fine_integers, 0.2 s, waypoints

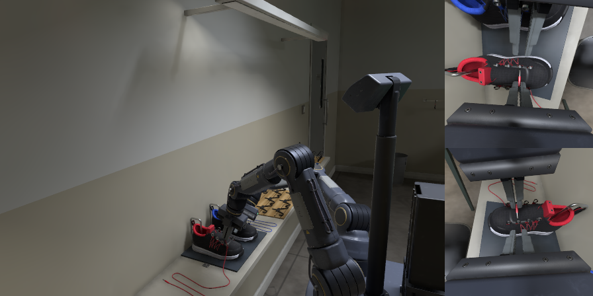R 513 -64 93, 25 68 -69, 94 0 34, 12. L 508 15 102, 34 -4 -94, -94 0 -34, 4. Base. Camera -27 975 719, 47 -85 -23, -88 -48 -4
51272,-6424,9289,-17439,-20051,-10657,1207,50843,1465,10208,-20381,20543,-3984,399,0,0,0

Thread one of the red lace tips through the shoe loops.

51535,-6091,8911,-17438,-20050,-10658,1207,51150,1301,9837,-20385,20544,-4005,0,9,17,-1
